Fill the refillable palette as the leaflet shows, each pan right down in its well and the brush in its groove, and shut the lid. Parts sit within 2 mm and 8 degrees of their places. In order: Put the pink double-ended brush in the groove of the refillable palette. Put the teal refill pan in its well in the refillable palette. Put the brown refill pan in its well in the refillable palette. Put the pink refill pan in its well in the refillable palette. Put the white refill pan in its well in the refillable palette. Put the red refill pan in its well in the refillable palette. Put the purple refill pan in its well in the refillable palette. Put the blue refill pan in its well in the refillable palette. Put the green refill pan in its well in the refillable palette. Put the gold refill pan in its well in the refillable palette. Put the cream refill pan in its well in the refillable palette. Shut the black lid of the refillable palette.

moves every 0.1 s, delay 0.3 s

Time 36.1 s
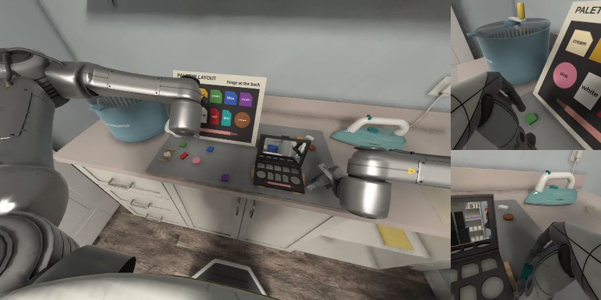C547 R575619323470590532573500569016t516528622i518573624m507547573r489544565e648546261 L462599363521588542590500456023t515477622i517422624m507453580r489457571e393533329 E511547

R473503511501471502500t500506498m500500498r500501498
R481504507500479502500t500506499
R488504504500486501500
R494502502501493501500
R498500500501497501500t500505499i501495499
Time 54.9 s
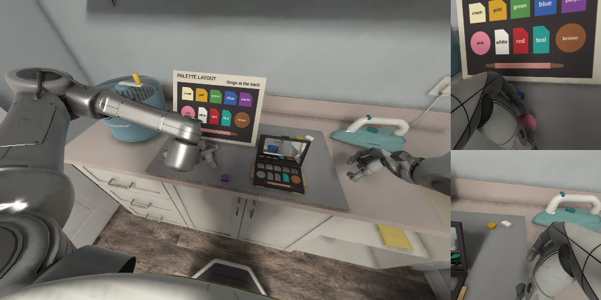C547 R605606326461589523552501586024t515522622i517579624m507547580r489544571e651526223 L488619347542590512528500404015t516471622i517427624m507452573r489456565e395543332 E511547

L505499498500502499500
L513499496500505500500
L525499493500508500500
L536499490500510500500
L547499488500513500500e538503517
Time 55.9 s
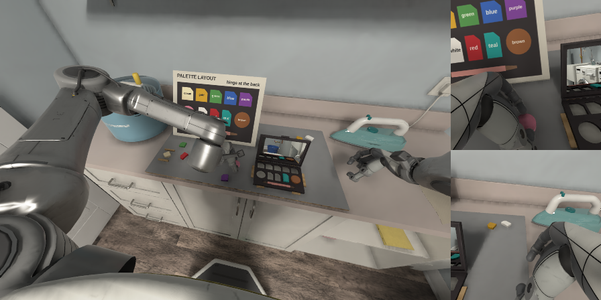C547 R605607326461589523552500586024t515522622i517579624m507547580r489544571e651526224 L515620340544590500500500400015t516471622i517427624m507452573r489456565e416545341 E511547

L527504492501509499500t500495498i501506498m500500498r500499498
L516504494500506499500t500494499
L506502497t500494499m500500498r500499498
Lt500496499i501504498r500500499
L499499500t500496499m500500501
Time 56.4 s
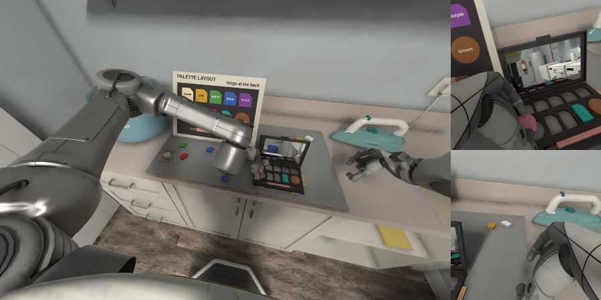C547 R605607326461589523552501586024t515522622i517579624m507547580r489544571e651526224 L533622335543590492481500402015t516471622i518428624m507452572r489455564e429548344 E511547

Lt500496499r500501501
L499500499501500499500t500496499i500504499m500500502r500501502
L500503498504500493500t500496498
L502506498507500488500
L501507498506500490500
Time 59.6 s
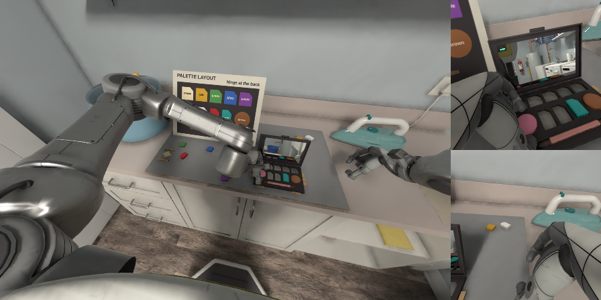C547 R605607329462589524554500584021t515525622i517577623m507547580r489543572e651527225 L535625334544589491480500402028t515481622i517421624m507453580r489457571e432550344 E511547

R498511556501514500500 L459481511500503500500t500499500
R499512558501515500500 L450481513500504500500
R500512558501515500500 L445481515499505499500e436471473
R500512557501515500500e481522557 L443482515499505499500e436469467
R500512553501515499500e478520554 L443482515499505499500e440470462
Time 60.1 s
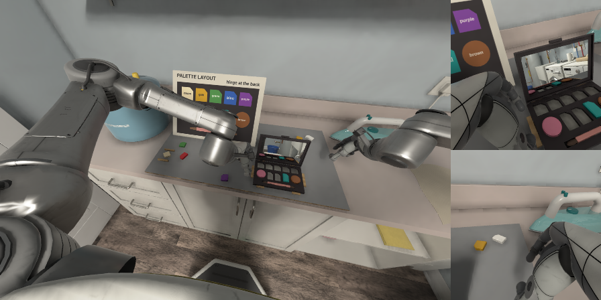C547 R606612353466588532569501572021t515525622i517577623m507547580r489543572e650535247 L521616338543590490476501403025t515478622i517421624m507453580r489457571e419541341 E511547

R499511547502513499500e477518547 L443482515500505500500e447471459
R499509536502510499500 L446484515500504500500e454474459
R500507524501507499500 L453486513499504500500e466477464
R501504513501505499500 L463488510499503499500e476482471
L475491507
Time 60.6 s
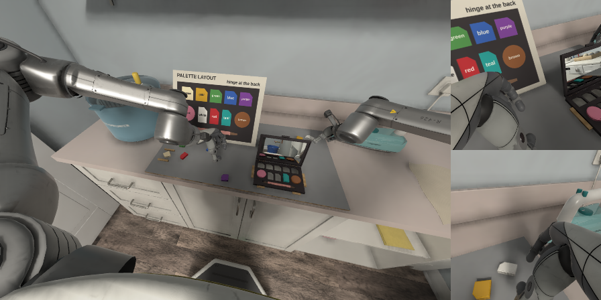C547 R606619381474588540585501553021t515525622i517577623m507547580r489543572e640546276 L491607346542589486467501405024t515478622i517421624m507453580r489457571e383524319 E511547

L486495504500501500500
L494497502
hold
hold
hold
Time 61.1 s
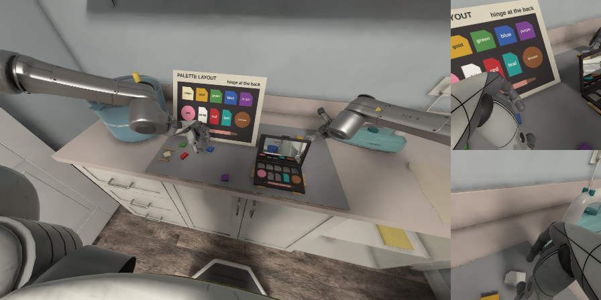C547 R607620385476588542587500549021t515525622i517577623m507547580r489543572e638548280 L479603350542589484464500407024t515478622i517421624m507453580r489457571e376518310 E511547

L500500498
hold
R500498499
hold
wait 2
R499502500
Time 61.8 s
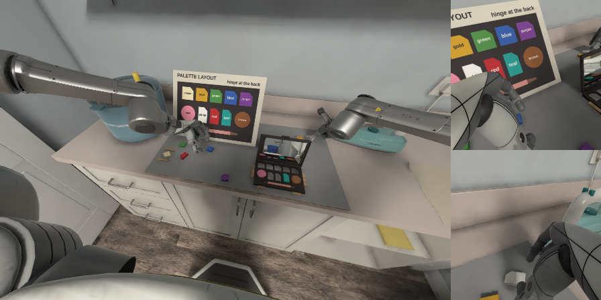C547 R607620385476588542587500549021t515525622i517577623m507547580r489543572e638548280 L479603350542589484464500407024t515478622i517421624m507453580r489457571e375518310 E511547

R498505503
R496509506
R496510507500501500500
R496510505
R498508503
R498506501
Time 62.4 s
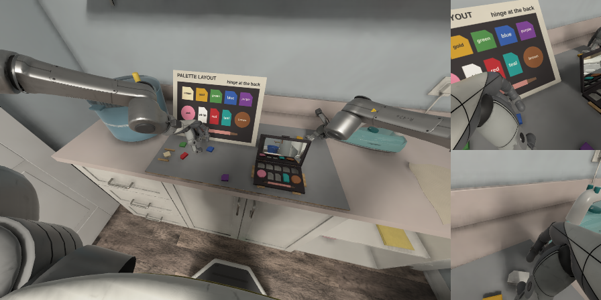C547 R606623387476588542587500549021t515525622i517577623m507547580r489543572e637550281 L479603350542589484464500407024t515478622i517421624m507453580r489457571e375518310 E511547

R498504500
R499501500
hold
hold
hold
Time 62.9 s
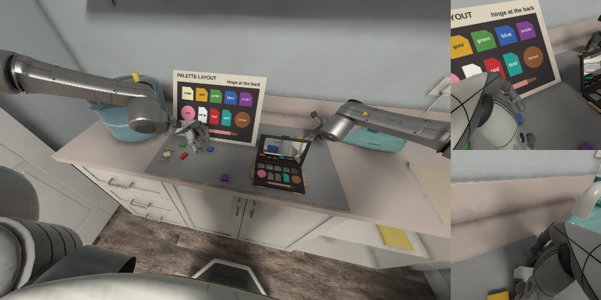C547 R605627389477588542587500549021t515525622i517577623m507547580r489543572e635552284 L479603350542589484464500407024t515478622i517421624m507453580r489457571e375518310 E511547

Rt500504500i500497500
Rt501505500i501495500
Rt501505500
Rt501505500i501495500
Rt501505500i500496500
Rt501505500i500496500
Rt501505500i500496500
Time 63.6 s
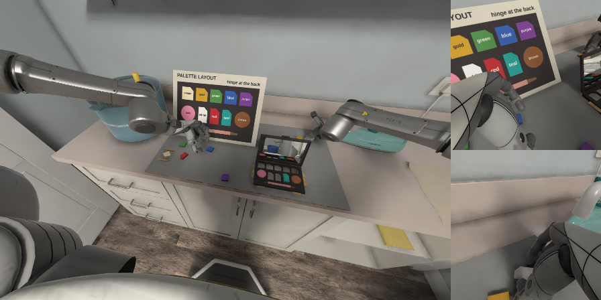C547 R605627389477588542587500548014t516529622i518572623m507547580r489543572e635552284 L479603350542589484464500407024t515478622i517421624m507453580r489457571e375518310 E511547

Rt501505500i501495500
Rt501505500
Rt500502499i500499499r500500499
Rt500505498i500496498m500500497r500500497
Rt500503498i500497498
R500498498t500504499m500500496r500500497
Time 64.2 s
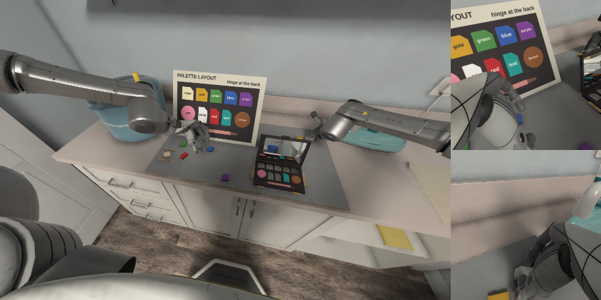C547 R605626389477588542587500548005t517536623i519567624m507547580r489543572e635552284 L479603350542589484464500407024t515478622i517421624m507453580r489457571e375518310 E511547

R499494496m500500497r500500497
R498489491m500500497
R496484484m500501498r500501498
R495484480
R495487481
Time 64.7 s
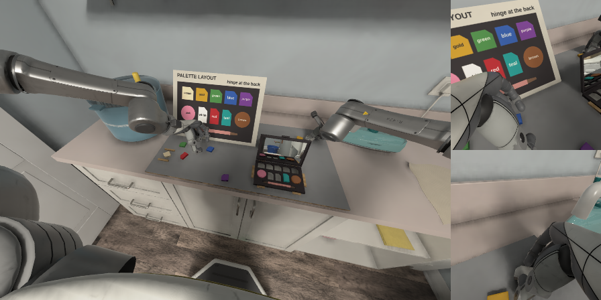C547 R605625388477588542588500548005t517536623i518568624m507547575r489544567e635551283 L479603350542589484464500407024t515478622i517421624m507453580r489457571e375518309 E511547

R496492486
Ri501495499m500500499r500500499
Ri500496499
hold
hold
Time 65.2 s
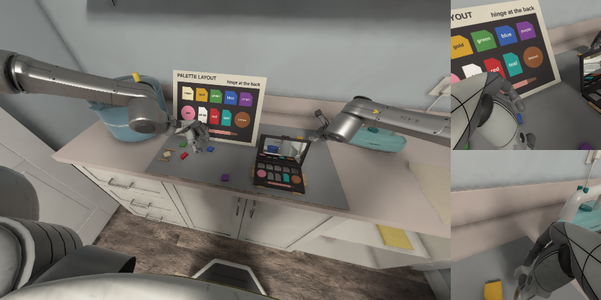C547 R603619381477588542588500548005t517536623i518568624m507548574r489545566e638548279 L479603350542589484464500407024t515478622i517421624m507453580r489457571e375518310 E511547

R498498493
R496498485
R493498473
R491498463
R488498452
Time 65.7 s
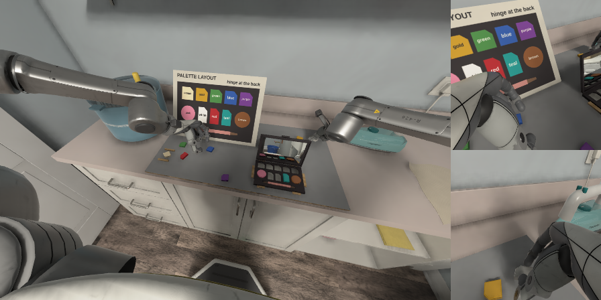C547 R602619380477588542588500548005t517536623i518567624m507547573r489544565e639547278 L479603350542589484464500407024t515478622i517421624m507453580r489457571e375518310 E511547

R486499445
R485499442i501496498
R485500441t500505498i501495498
R484500441t500506498i501494498m500500499r500501499e508494481
R484500442m500500498r500501498
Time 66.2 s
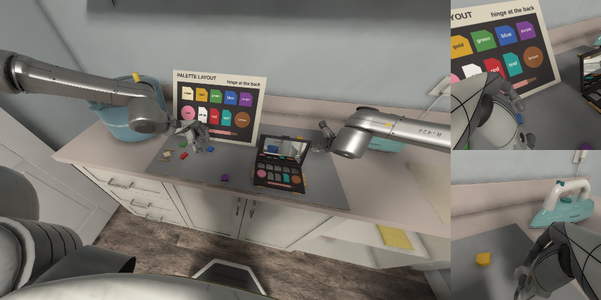C547 R598619360477587543588500548005t517536623i518567624m507547573r489544565e644545269 L479603350542589484464500407024t515478622i517421624m507453580r489457571e375518310 E511547

R480499448499502500500
R476500455499505500500t500506498m500500498r500500498
R467500470499511500500t500506498
R458501484499516500500e470530564
R448501498499521500500e446528588
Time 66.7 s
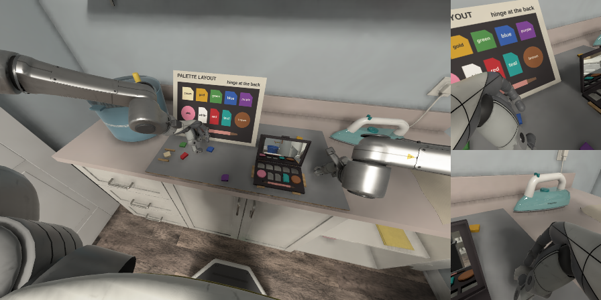C547 R589619332477587543588500547005t517536623i518567624m507548571r489545563e648544260 L479603350542589484464500407024t515478622i517421624m507453580r489457571e375518310 E511547

R442500508499525500500e425513597
R439500513499526499500e408489594
R440499513499526498500e404477578
R448500510500524499500e415480553
R458502508500520500500e435490534
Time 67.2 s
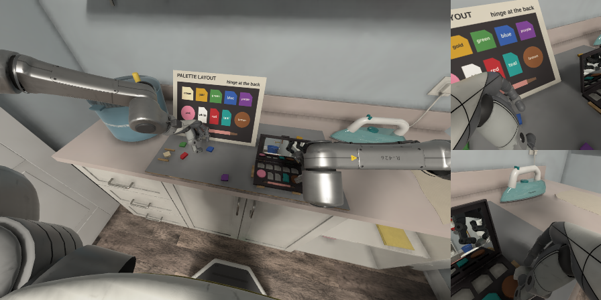C547 R568619325489587547598502520005t517536623i518567624m507548570r489545562e628554291 L479603350542589484464500407024t515478622i517421624m507453580r489457571e375518310 E511547

R473505505499513500500e457496519
R484505503499507500500e474498510
Re489498504
R498500500500501501500t500504499i501495498
Rt500504499i501496498m500500501r500500501
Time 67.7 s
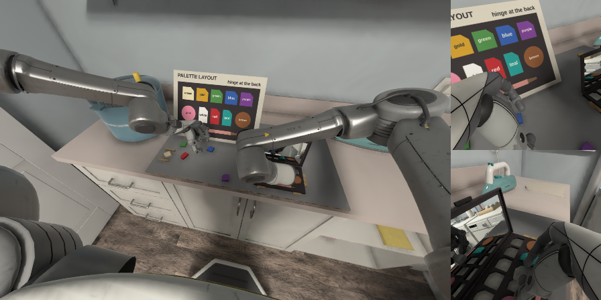C547 R546621330508588548599500483005t517536623i518567624m507548570r489545562e592547316 L479603350542589484464500407024t515478622i517421624m507453580r489457571e376518310 E511547

Rt500504499m500500502r500500502
Rt500504499m500500503
Rr500499502
R502500499
hold
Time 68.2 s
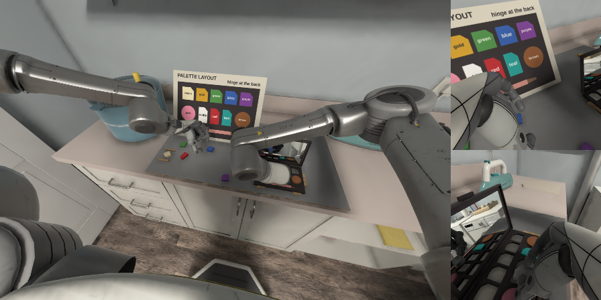C547 R544621331509588547598500480005t517536623i519567624m507547571r489545563e589547317 L479603350542589484464500407024t515478622i517421624m507453580r489457571e376518310 E511547

hold
hold
R500503501508504504500e497495501
R500506503514507507500e493489502
R500507502512506506500e489487503
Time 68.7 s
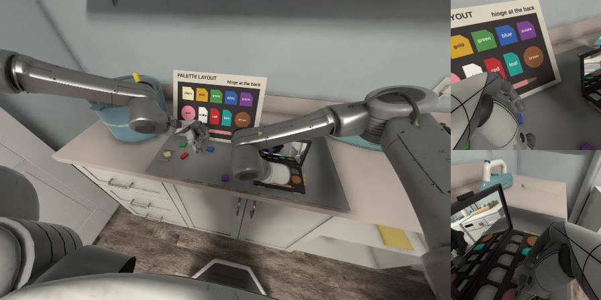C547 R544622331509588547598501480005t517536623i519567624m507548573r489544565e589547317 L479603350542589484464500407024t515478622i517421624m507453580r489457571e376518310 E511547

R500505500e492490502
R502503497t500505498e494492501
R504501495e497493500
R503500496498500499500e495491501
R502500498497500497500e490491502
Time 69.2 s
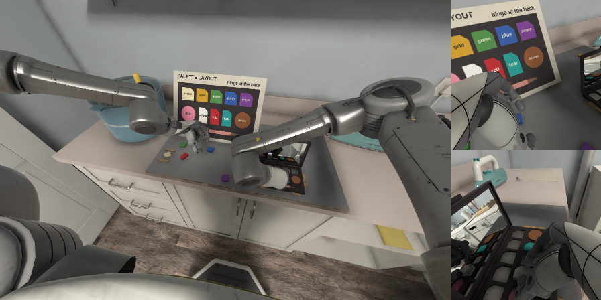C547 R544625333507581559596511474005t517536623i519567624m507548573r489544565e586543318 L479604350542589484464500407024t515478622i517421624m507453580r489457571e376518310 E511547

R500501499496500496500
R499501500496500496500e489496502
hold
hold
hold
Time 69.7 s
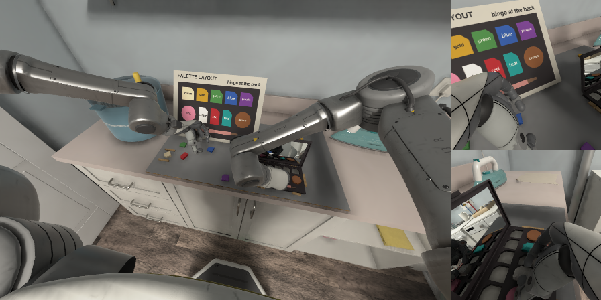C547 R545625332510582556596507474006t517535623i519567624m507548573r489544565e582539319 L479604350542589484464500407024t515478622i517421624m507453580r489457571e376518310 E511547

hold
R501500499t501503499i500497499 Lt500502500i500498500
Rt500501500i500499500 Lt500503500
Rt500499500i500501500 Li500498500
hold
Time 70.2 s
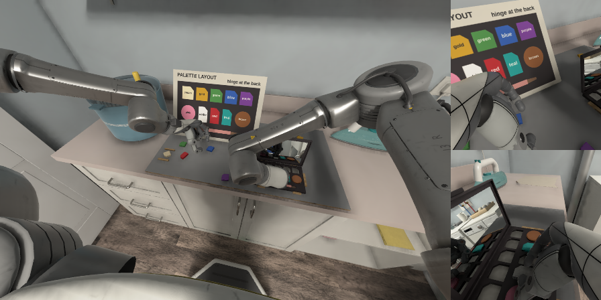C547 R545625332511583554596504474005t517536623i519567624m507548573r489544565e580537319 L479603350542589484464500407025t515478622i517421624m507453580r489457571e376518309 E511547

Rt500498500i500502500
hold
Rt500497500i500502500
Ri500501500
R501499499499499500500t499497500e498496500 L501499498500499500500
R501497499495496499500e495485500 L500500498500496500500
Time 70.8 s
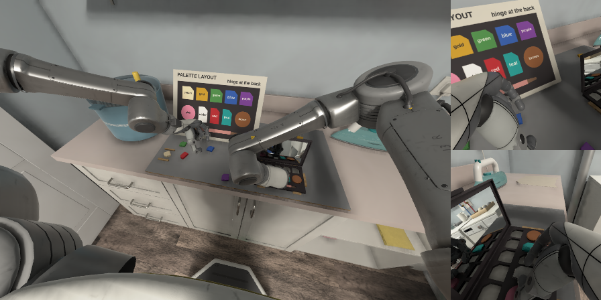C547 R545625332511583554596504474008t517534622i518569624m507548573r489544565e580537319 L479603350542589484464500407028t515480622i517419624m507453580r489457571e376518310 E511547

R501494500492494498500t499497501e493478499 L498502498500491500500
R504490500493495498500e500479497 L496504498500482501500
R510487500497497499500t500498500m500500502r500500502 L494505498500473501500
R522485501499498500500t500500499m500500504r500499504 L493505500501466501500
R533484503500497500500t500501500m500500505r500499505 L492505500501461500500
R544485504499496500500t500502500m500500504 L492506500501458501500
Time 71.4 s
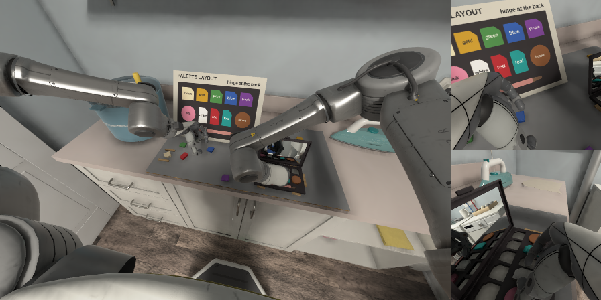C547 R545624332510587548598500480011t516531623i519570624m507548573r489544565e579531319 L478605350544589489477499403028t515480622i517419624m507453580r489457571e375520310 E511547

R551486505499496500500m500500503r500500502 L492507500501458501500e539516538
R554487505499496500500r500500501 L492508500500458501500e545516539
R555488505500496500500r500500501 L492508499500458502500e549519538
R555487505500496500500 L492508499500458502500e549523534
R555487505500496500500e549489458 L492508500500458502500e549517529
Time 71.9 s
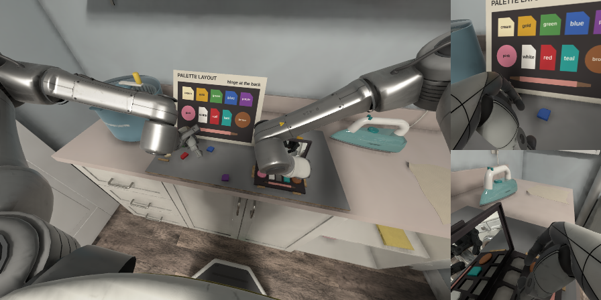C547 R562616334507588547599500485010t517532623i519570624m507547579r489543570e596521310 L473608352542589519542499409028t515480622i517419624m507453580r489457571e384528321 E511547

R554487505499496500500 L492508500499458502500e551500524
R554488505499497500500 L492507500499458502500e550487519
R549489505500497500500 L492507501500458502500e548482514
R541490504500497500500 L491508501500458501500e544480509
R529492503 L490507502499458501500e538480505
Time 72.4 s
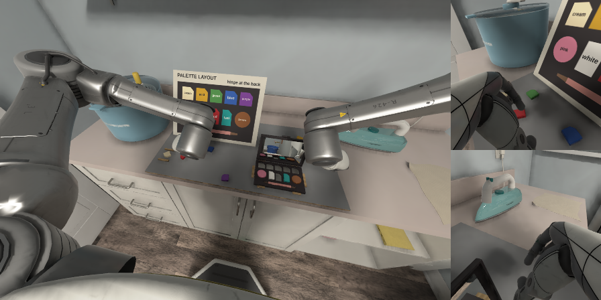C547 R590610338503589546600500493010t517532623i519570624m507547580r489543571e621513290 L467612353519589541592499460028t515480622i517419624m507453580r489457571e406535336 E511547

R518494501500499499500 L490506503499457501500e530487504
R508497501 L490507503499457500500e519497503
L490508503499459499500e506509503
L491508503499463499500
R498498499 L492506502499469500500
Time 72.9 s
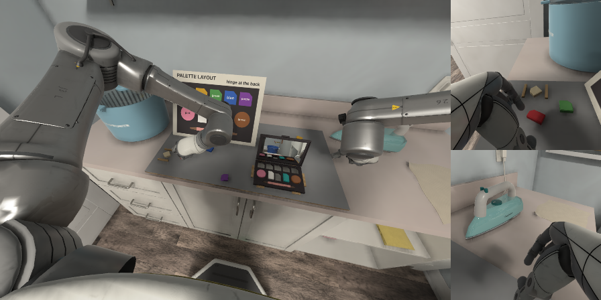C547 R608606340501589545600500497010t517532623i519570624m507547580r489543571e632510274 L461616355485589543595500532028t515480622i517419624m507453580r489457571e425526341 E511547

L494504501500477500500
L496503500500485500500
L499501500500493499500
hold
hold
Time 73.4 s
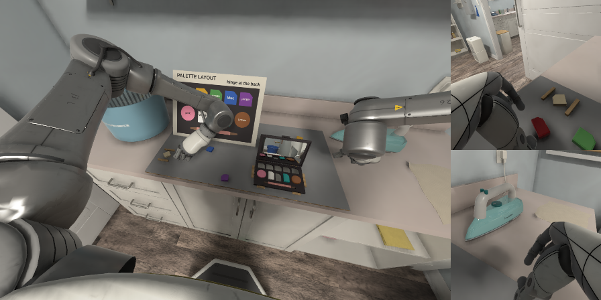C547 R609606340501589545600500498010t517532623i519570624m507547580r489543571e633510273 L456620355464589526560501580028t515480622i517419624m507453580r489457571e426532341 E511547

hold
hold
hold
R498498499
R497498499
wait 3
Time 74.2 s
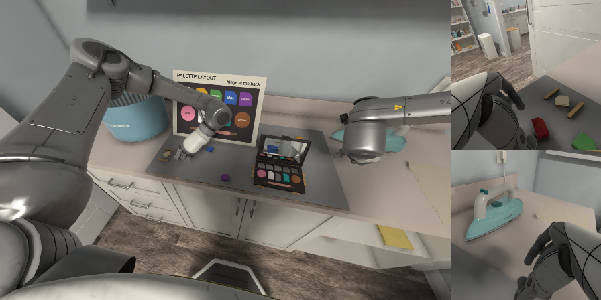C547 R609606340501589545600500498010t517532623i519570624m507547580r489543571e632510274 L456620356463590524555500584028t515480622i517419624m507453580r489457571e425533341 E511547

L497502500501500500500
L494505501
L491509503
L490510504
L492510504500501500500
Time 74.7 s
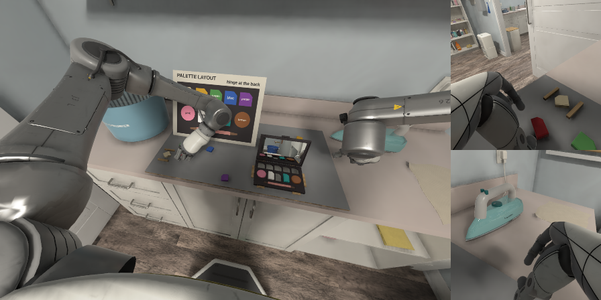C547 R609606340501589545600500498010t517532623i519570624m507547580r489543571e632510274 L456621356463589525555500584028t515480622i517419624m507453580r489457571e425533342 E511547

L494509502
L496506501
L498504500
hold
L499500499
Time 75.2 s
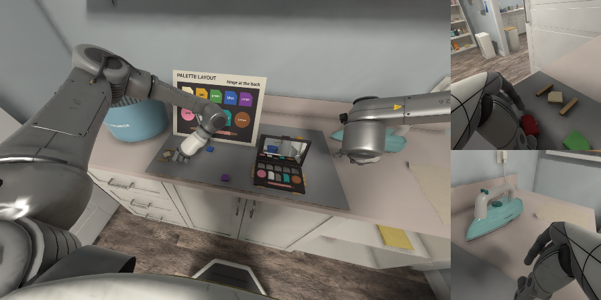C547 R609606340501589545600500498010t517532623i519570624m507547580r489543571e632510274 L452626358463589525555500583028t515480622i517419624m507453580r489457571e423536342 E511547

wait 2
Lt500498500i500502500
Lt501495500i501505500
Li501505500
Lt501496500i501505500
Lt500496500i500505500
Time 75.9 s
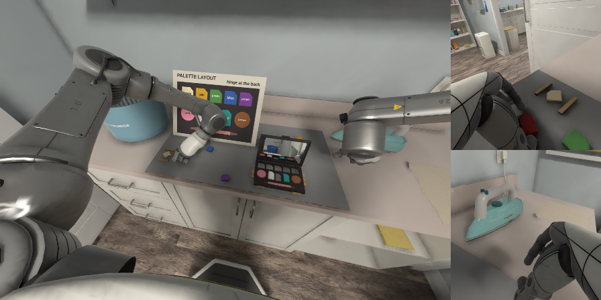C547 R609606340501589545600500498010t517532623i519570624m507547580r489543571e632510274 L452627358463589525555500583027t515480622i517420624m507453580r489457571e423536342 E511547

Lt501496500i500505500
Lt501496500i500505500
Lt500499500i500501500
Lt500497499i500504498m500500499r500500499
Lt500496499i501504498m500500496r500500497
Lt500495499i501505498
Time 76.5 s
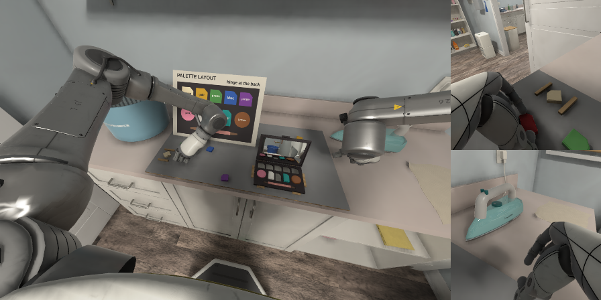C547 R609606340501589545600500498010t517532623i519570624m507547580r489543571e632510274 L452627358463589525555500583017t516473622i518427624m507453580r489457571e423536342 E511547

L501497498501501500500m500500497r500500497
L503494498501502500500t500497499i500503499m500500497r500500497
L508491497500506500500m500500497
L512489495500510500500r500499498
L517489493500516500500
L521490492500521500500
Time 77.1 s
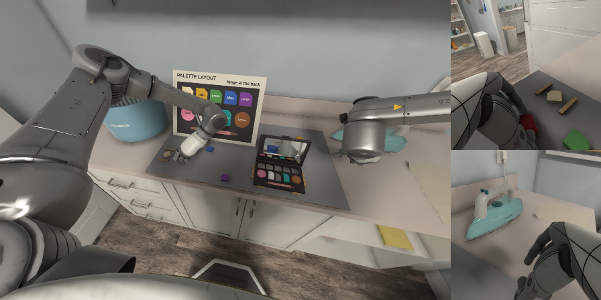C547 R609606340501589545600500498010t517532623i519570624m507547580r489543571e632510274 L452626358463589526556499583016t516473622i518428623m507453575r489457567e423535342 E511547

L524491491500524500500
L524492491500524500500
L519493493500520500500
L514495495500514500500t500496499i500504499
L507497497500507500500t500495499m500500499r500499499
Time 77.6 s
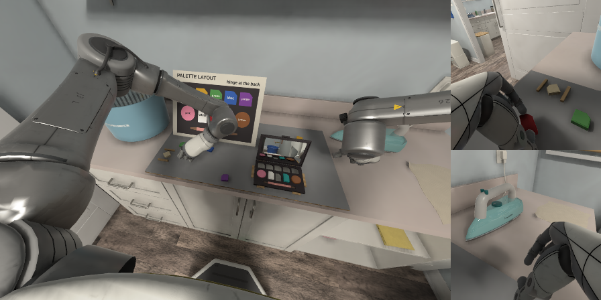C547 R609606340501589545600500498010t517532623i519570624m507547580r489543571e632510274 L462621356472589536578499562016t516473622i518428623m507453573r489456565e430530342 E511547

L501499498500503500500t500496499i500503499
hold
Lm500500501
L500499499500500500500r500501501
L505499497500504500500
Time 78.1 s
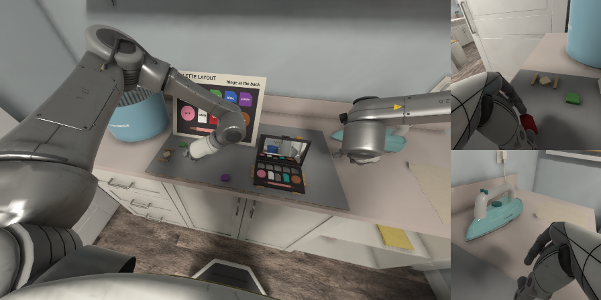C547 R609606340501589545600500498010t517532623i519570624m507547580r489543571e632510274 L469619354481589541590500543016t516473622i518428624m507453573r489455564e436527342 E511547

L511499495500509500500
L521499492500517500500
L529499490500525500500e528492499
L538499487500532500500
L544499486500536500500
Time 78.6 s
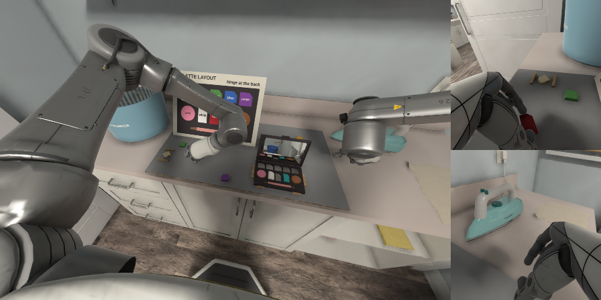C547 R609606340501589545600500498010t517532623i519570624m507547580r489543571e632510274 L471619353483589542593500538016t516473622i518428624m507453573r489456565e438527342 E511547

L547499485500539500500
L547499486500539499500i501504499
L546499486500539499500t500496499i501505498m500500499r500499499
L546499486500539499500t500495499m500500498r500499498
L547499486500539499500t500495499m500499497
